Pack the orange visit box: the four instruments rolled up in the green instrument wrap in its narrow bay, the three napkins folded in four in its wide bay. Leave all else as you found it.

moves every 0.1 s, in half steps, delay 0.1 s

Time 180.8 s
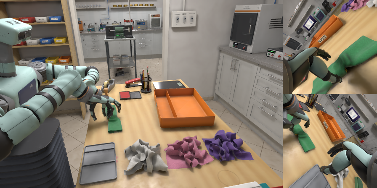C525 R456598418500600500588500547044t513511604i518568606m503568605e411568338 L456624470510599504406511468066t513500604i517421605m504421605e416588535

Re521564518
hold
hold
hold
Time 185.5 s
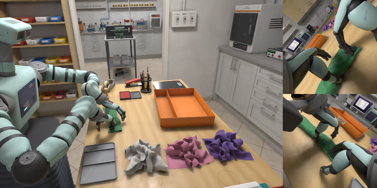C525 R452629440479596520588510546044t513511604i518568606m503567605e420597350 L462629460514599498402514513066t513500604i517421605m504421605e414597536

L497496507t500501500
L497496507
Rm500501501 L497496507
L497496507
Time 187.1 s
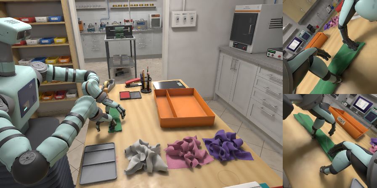C525 R452629440478596520588510546044t513511604i518568606m503568605e420597350 L462629464514599498402514512066t513500605i517421605m504421605e412597540

Lt500499500
Lt501499500
L498498501
hold
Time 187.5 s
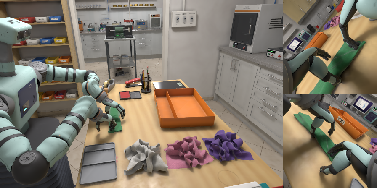C525 R452629440478596520588510546044t513511604i518568606m503568605e420597350 L462629465514599498402514513066t512500604i517421605m504421605e412597541

Rm500500501
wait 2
L496496498
L495496496502498499500
L492496495
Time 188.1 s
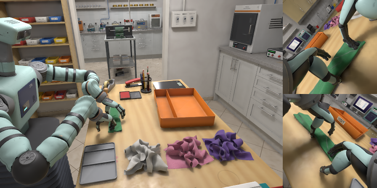C525 R452629440479596520588510546044t513511604i518568606m503567606e420597350 L461629465514599498402514512066t512500604i517421605m504421605e412597541

Rm500501500 L490494495
L488492496
L487492499
L487490506
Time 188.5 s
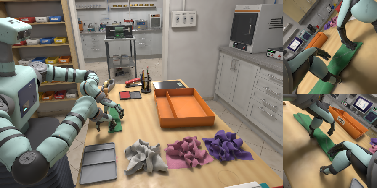C525 R452629440479596520588510546044t513511604i518568606m504568605e420597350 L460628464514599499402514512066t512500604i517421605m504421605e412597540

L488488510
L488484515
L487484518
L489484516
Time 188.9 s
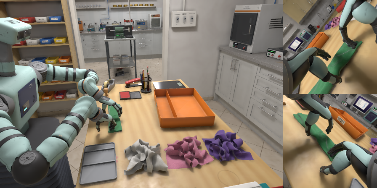C525 R452629440479596520588510546044t513511604i518568606m504568605e420597350 L458626466514599499402514512066t512500604i517421605m504421605e411596542

L491488515
L494492509
hold
hold
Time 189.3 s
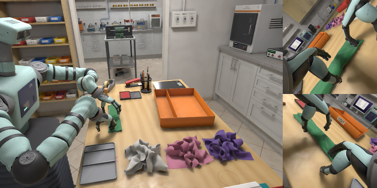C525 R452629440479596520588510546044t513511604i518568606m504568605e420597350 L456624469514599499402514512066t512500604i517421605m504421605e410594545

hold
R498492501t500494500i500505500m499508501 L498492511499498503500t501504500i500496500m500496500
R498484501496504498500t500489500i500511500m499515500 L496488524500494504500t501510500i500491500m500491500
R498476501495506496500t500484500i500516500m500519499 L496484538502490506500t501510499i500491499m500490500
R499472503494506494500t500486500i500511500m500513499 L496482550500488507500
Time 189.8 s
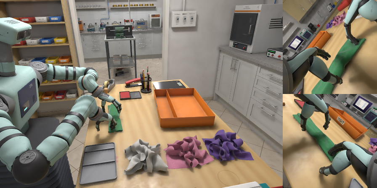C525 R452628440479596519588510546051t513508604i518571606m503572606e420596350 L456623470513599499401513511071t512502604i517418605m504419605e410593547

R502474503492508495500i500507499m501506499 L496484553501488509500
R505480504492510495500i500503499m500501500 L494490554501488509500t500501500
R512488507490512492500 L494494558500488507500
R518494510486516490500 L494498561500486507500
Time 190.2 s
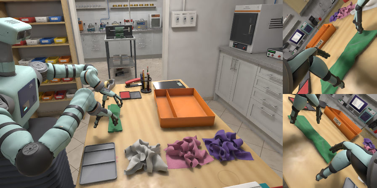C525 R453623440484598515592509539081t512493604i518585605m503587605e423591352 L455620482507600500400507501081t513511603i517415605m504410605e406589554

R527496513484520489500 L493500564500486507500
R533498515484520489500e530460543 L492504562500488507500
R529496512485520488500e526452540 L494508549500488507500
R519498507488518489500e520456535 L494512532500488504500
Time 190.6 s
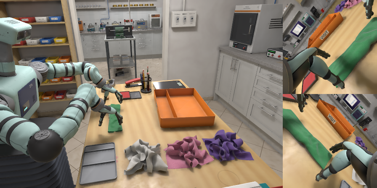C525 R460623443493600506597506525081t513492604i518586605m503587605e429584360 L454621496501600500400501491081t513511603i517415605m504410605e400587562

R508510502491514494500e513470525 L495518515
R500520500496510498500e507486515 L498522504501498502500
R497514499e502496506 L499512498
hold
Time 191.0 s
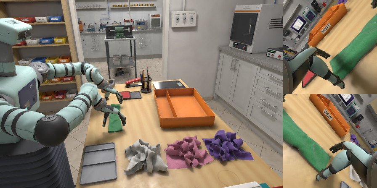C525 R463626443498600499599502514081t513492604i518586605m503587605e432577366 L453626501499600500401499486081t513511603i517415605m504410605e397589564

L497498499
hold
hold
hold
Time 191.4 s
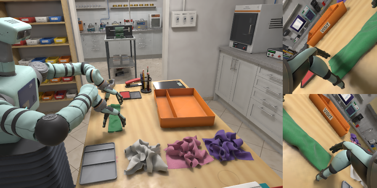C525 R463626443498600500599502514081t513492604i518586605m503587605e432577366 L453626501498600500401498486081t513511603i517415605m504410605e397589564

R499498498 L499496498
L498496497
R498496497
hold
hold
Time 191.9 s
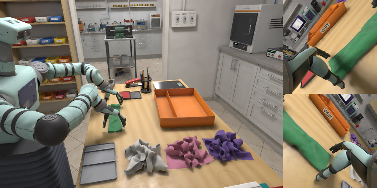C525 R463626443498600500599502514081t513492604i518586605m503587605e431577365 L454626500498600500401498486081t513511603i517415605m504410605e397589564

hold
R500506500 L500506500
R501516502e502504503 L502516499
R501520502e502500503 L501518497
R501516502e502500503 L499516498
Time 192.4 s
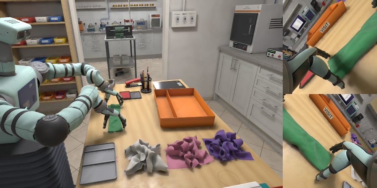C525 R463628443498600499599502514081t513492604i518586605m503587605e432578366 L454628500498600500401498486081t513511603i517415605m504410605e397590564

R500508500 L497510499
L497502499500502500500
hold
Rm501499500
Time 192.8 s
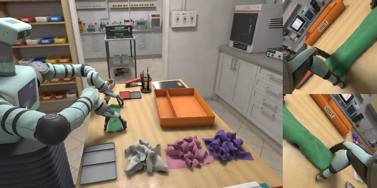C525 R463631444498600500599502514081t513492604i518586605m503587605e432577366 L454631500499600500401499486081t513511603i517415605m503410605e397592564

Rt500505500i500495500m501497500 Lt500497501i500501500m500504500
Rt500507500i500493500m500494500 Lt500495501i500503500m500506500
Rt500506500i500494500
Rt500506500i500494500m500494500 Lt500495501i501500499m500506501
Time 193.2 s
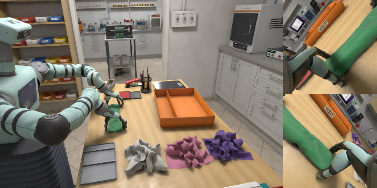C525 R464631443498600500599502514072t513498604i518580605m503585605e432577366 L454631500499600500401499487079t513507604i517419607m503413605e397592564

Rt500506500i500494500m500494500 Lt500494500i501498499m500506501
Rt500506500i500494500m500494500 Lm500506500
R497498499t500506500i500494500m500494501 Lt500496500i500493498
Rt500506500i500494500m500494501 Lt500496500m500505500
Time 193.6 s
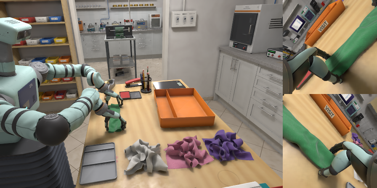C525 R463631443498600500599502514059t513504604i518574605m503579604e432577366 L454631500499600500401499487069t513501605i518420607m503418605e397592564

Rt500505500i500494500m500494500 Lt500495500m500506500
Rt500505500i500494500m500495500
Rt500505500i500495500m500495500 Lt500495500m500506500
Ri500495500m500495500 Lt500495500m500505501
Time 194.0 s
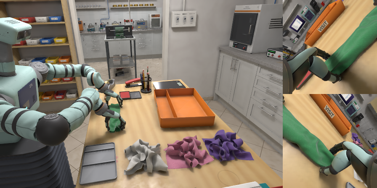C525 R463631443498600500599502514047t513510604i518567605m503574605e432577366 L454631500499600500401499487064t513496605i518415606m503423605e397592564

Rt500504500i500495500m500495500 Lm500505501
Rt500504500i500496500m500495500 Lt500496500m500505500
Ri500496500m500495500 Lt500496500m500505500
Rt500504500i500495500m500495500 Lt500496500m500505500
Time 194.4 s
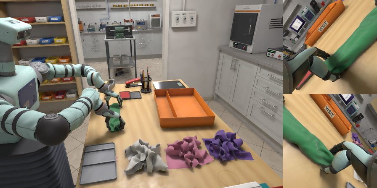C525 R463631443498600500599502514038t513515604i518563605m503568605e432577366 L454631500499600500401499487058t513491605i518415606m503427605e397592564

Rm500495500 Lt500496500m500505500
Rt500504500i500495500m500496500
Ri500495500m500496500 Lt500497500m500505500
Rt500504500i500495500m500496500 Lm500505501
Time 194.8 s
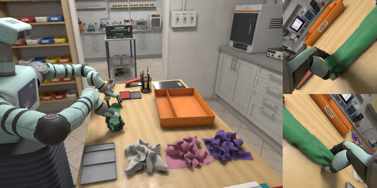C525 R463631443498600500599502514031t513518604i518560605m503563605e432577366 L454631500499600500401499487052t513487605i518415605m503431605e397592564

Rt500504500i500494500m500496500 Lt500497500
Rt500504500i500494500m500496500 Lm500505500
Rt500504500i500494500m500496500 Lt500497500m500505500
Rt500504500i500493499m500496500 Lm500506500
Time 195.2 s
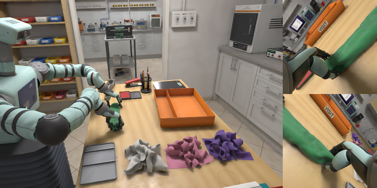C525 R463631443498600500599502514021t513523604i518554606m503557605e432577366 L454631500499600500401499487047t513484605i518414605m503435605e397592564

Rt500504500i500493499m500496500 Lt499497500m500505500
Rt500504500i500493499m500496500 Lm500505500
Rt500504500i500495500m500496500 Lt500497500m500505500
Rt500504500i500495500m500496500 Lt500497500m500505500
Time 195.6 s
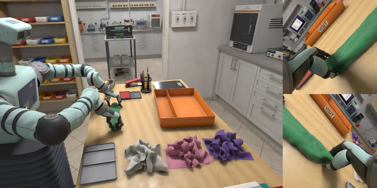C525 R463631443498600500599502514010t513527605i518547605m503553605e432577366 L454631500499600500401499487042t513482605i518414605m503440605e397592564

Rt500505500i500495500m500496500 Lt500497500m500505500
Rt500505500i500494499m500495500 Lt500497500m500505500
Rt500506500i500493498m500495500 Lt500496500m500505500
Rt500507499m500495500 Lt500496500m500505500
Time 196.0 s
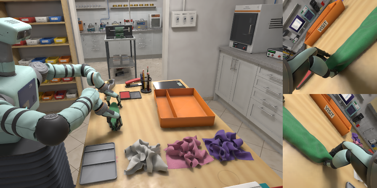C525 R463631443498600500599502514003t513530605i518544606m503548605e432577366 L454631500498600500401498487037t513480605i518414605m503446605e397592564

Rt500502499i499498499m500495500 Lt500496500m500505500
Rm500494500 Lt500496500m500505500
Rm500493499 Lt500496500m500505500
Rt500504499m500497499 Lt500496500m500506500
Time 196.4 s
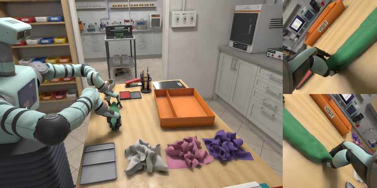C525 R463631443498600500599502514002t513529605i518544606m503543606e432577366 L454631500498600500401498487031t513476605i518414605m503451606e397592564

Rt500509497i500495498m500499498 Lt500495500m500506500
Rt500514496i499492497m501498498 Lt500494499m500506499
Lt500494499m500506499
Lt500494499
